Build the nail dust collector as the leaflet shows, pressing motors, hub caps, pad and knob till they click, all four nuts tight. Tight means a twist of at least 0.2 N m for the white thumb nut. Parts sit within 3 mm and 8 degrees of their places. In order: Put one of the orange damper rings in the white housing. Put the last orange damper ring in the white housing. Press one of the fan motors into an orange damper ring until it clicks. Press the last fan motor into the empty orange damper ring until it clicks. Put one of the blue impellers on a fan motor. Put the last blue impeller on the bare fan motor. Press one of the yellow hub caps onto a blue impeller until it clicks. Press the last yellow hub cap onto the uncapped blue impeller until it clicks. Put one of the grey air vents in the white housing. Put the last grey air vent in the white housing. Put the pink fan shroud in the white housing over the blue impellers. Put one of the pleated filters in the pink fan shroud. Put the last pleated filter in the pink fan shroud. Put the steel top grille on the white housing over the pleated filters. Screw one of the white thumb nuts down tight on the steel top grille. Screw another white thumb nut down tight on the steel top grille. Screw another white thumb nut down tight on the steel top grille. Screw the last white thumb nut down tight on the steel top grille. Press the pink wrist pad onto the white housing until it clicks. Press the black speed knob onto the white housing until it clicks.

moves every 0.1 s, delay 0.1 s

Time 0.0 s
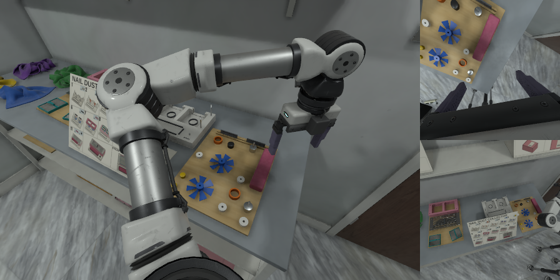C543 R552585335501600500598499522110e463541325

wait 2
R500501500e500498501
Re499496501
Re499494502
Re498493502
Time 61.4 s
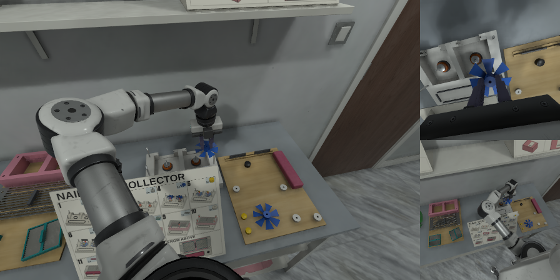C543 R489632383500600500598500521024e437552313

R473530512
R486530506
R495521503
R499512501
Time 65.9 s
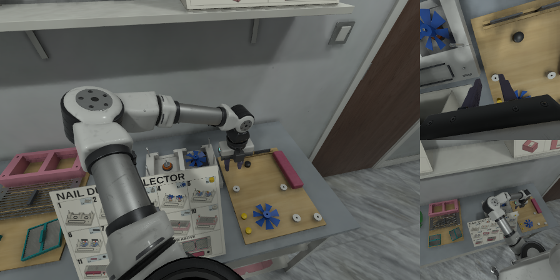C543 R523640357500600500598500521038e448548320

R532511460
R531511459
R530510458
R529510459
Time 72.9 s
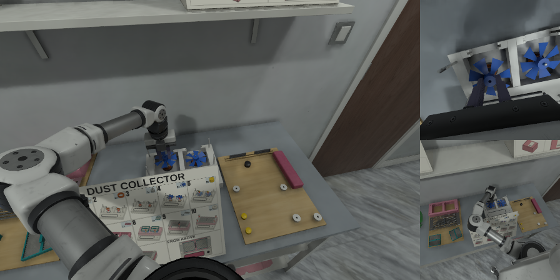C543 R450647379500600500598501521025e420565297

R500504500
R500504500
hold
hold
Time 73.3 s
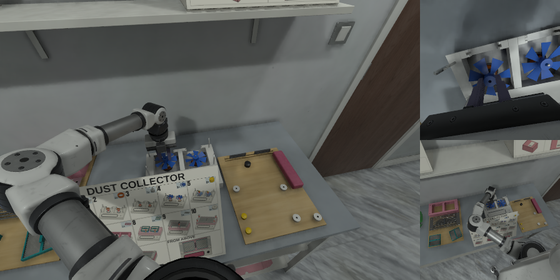C543 R450649379500600500598500521025e420566297

hold
R500507500
R500514500
R500514500
R500509500500500500510
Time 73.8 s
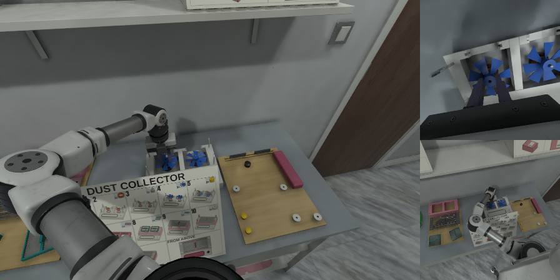C543 R450652379500600500598500521025e420568298

R500504500
hold
hold
hold
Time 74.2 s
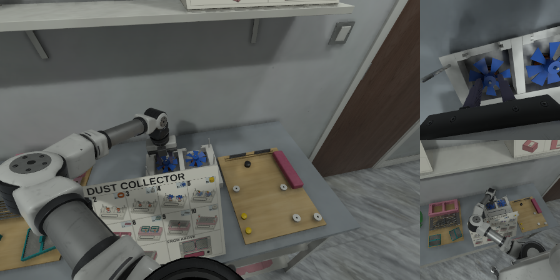C543 R450654379500600500598500521035e420569298

R500500500
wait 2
R500490500
R500479500
R500464500
R501455499
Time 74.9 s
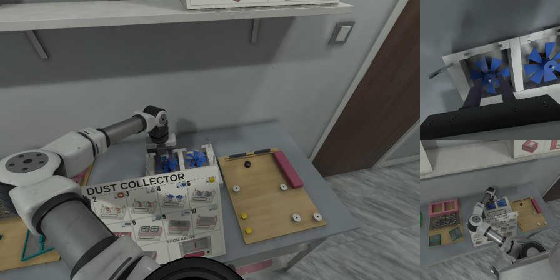C543 R450648379500600500598500521035e420564297

R506451499
R514456496500500500497
R530473492
R545491488
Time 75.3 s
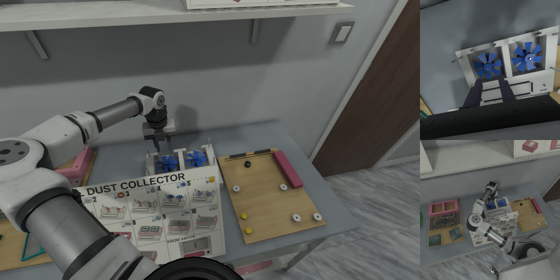C543 R453631378500600500598500521035e420557295

R553501486
R553503485
R553502485
R553502485e516494518
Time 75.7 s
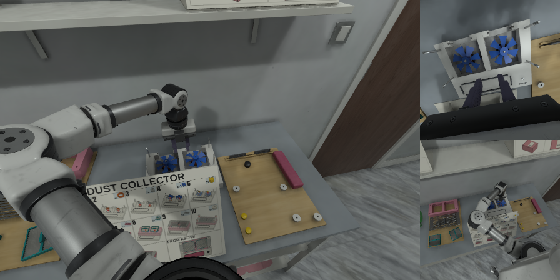C543 R476629372499600500598501521032e425553301

R553503486e518494519
R553503485
R553503484
R552502483
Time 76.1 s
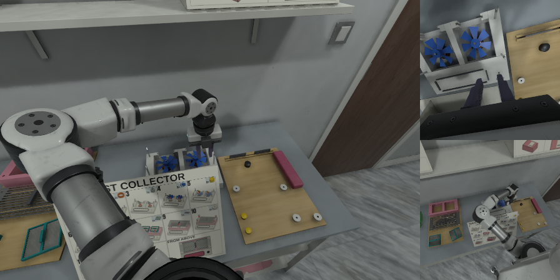C543 R498630366499600500598500521032e433551309

R549502478
R545502472
R537502463
R528502455
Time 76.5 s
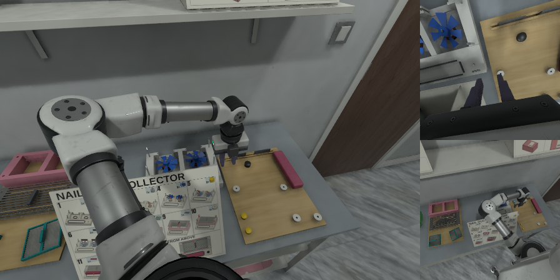C543 R516631358500600500598500521032e440550315

R520503450
R514503447
R511502446499500500500e497508501
R509502446e498512503
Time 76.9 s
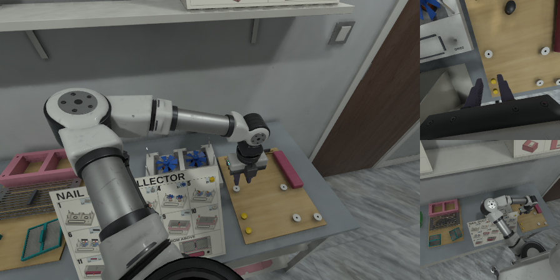C543 R526632335500600501598500521032e442548316

R508504446e502507504
R508508449
R506523464
R503536481
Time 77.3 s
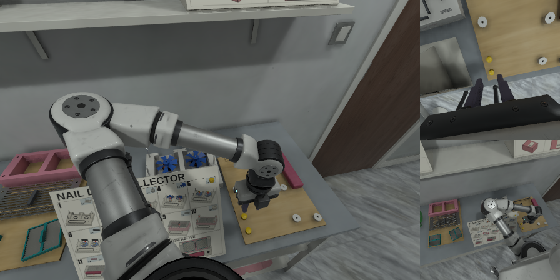C543 R530634316500600501598500521032e443550317

R501536493
R500526498
R500513500
hold
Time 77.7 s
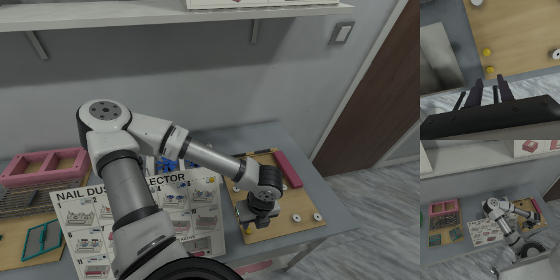C543 R530648311500600500598500521032e447558322

hold
hold
hold
R500509501
R500517502
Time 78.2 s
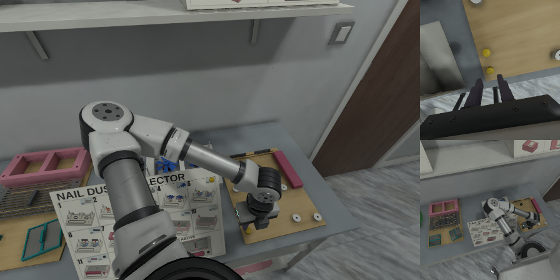C543 R530650311500600500598500521032e447559322

R501522502
R501522502
R501521501
R500517500
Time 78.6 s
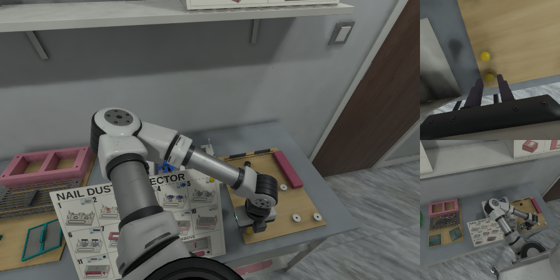C543 R531659312500600500598500521032e449564325

R500509500
R500503500
hold
R500500500500500500478
hold
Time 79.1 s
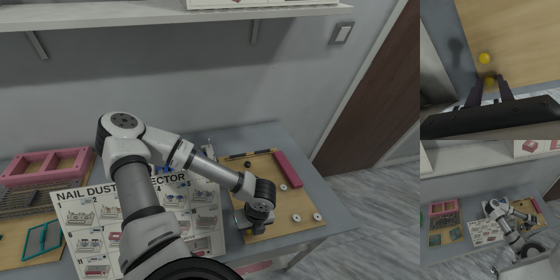C543 R531662312500600500598500521032e449566325

hold
hold
hold
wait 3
R500490500
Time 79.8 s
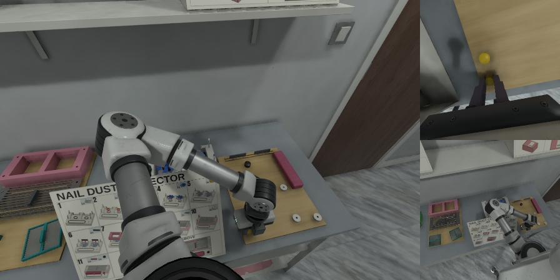C543 R531661312500600500598500521019e449566325

R499478501
R498466508
R497462517
R495470533
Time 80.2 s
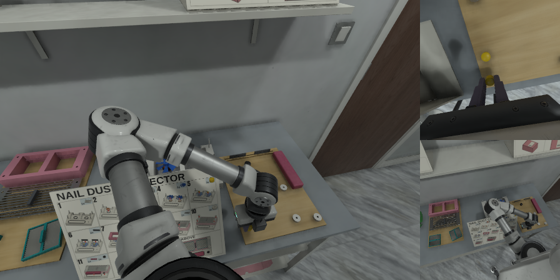C543 R530651314500600500598500521019e446557322

R493481546
R491488554
R490489555
R489489555
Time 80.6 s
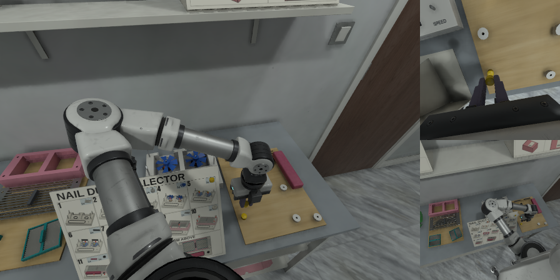C543 R527643333500600499598500521019e443554318

R487488555
R482489553
R477489550
R470489545
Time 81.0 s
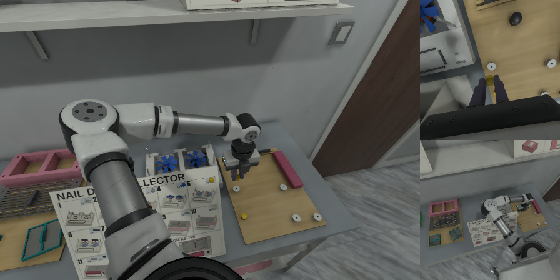C543 R520638355500600499598500521019e441555318

R463489540
R458491536
R455494533
R454502531
